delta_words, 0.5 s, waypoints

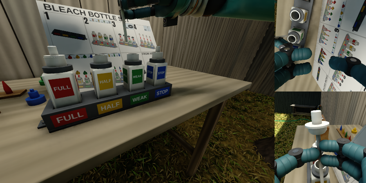R -33 -71 234, -92 17 -35, -37 -10 92, 0, tips 0 -10 129, 12 7 130, -12 8 130. L -95 -149 314, 0 100 0, -66 1 75, 22, tips 0 20 130, 12 -19 131, -12 -19 131. Base. Head 0 25. Camera 147, 0 42 91, 100 0 0

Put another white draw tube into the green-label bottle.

R right 16 up 2 away 25 tipnear 12 cw 1 tipleft 5t500504498i500497498m500498499 L right 63 up 13 near 40 tipaway 0 close 1t500500500i500500500m500500500 B500500500
